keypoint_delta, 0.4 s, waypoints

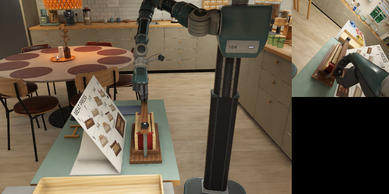R -18 457 1098, 0 100 0, -1 0 -100, 25, tips 10 27 124, 25 66 126, 6 68 126, -10 43 56, -22 42 51. Base. Camera 622, -1 38 92, 100 2 0

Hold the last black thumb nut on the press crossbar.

R500501500484500515517499486t504491500i499511499m500509499r500500503l500499503 B500500500
